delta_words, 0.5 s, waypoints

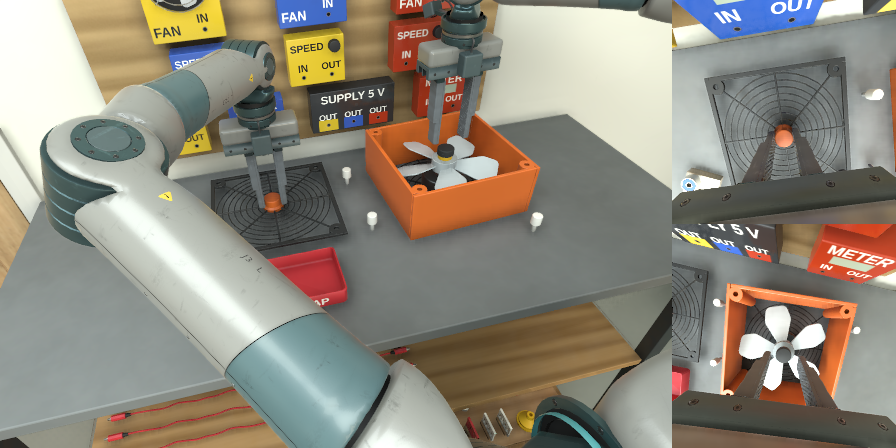R 188 416 721, 0 100 0, 96 0 29, 49. L -148 509 666, 0 100 0, 98 0 22, 31. Base. Camera 546, -3 66 75, 100 5 0

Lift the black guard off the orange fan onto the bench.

R right 0 L down 17 tipaway 0 open 22 B500500500
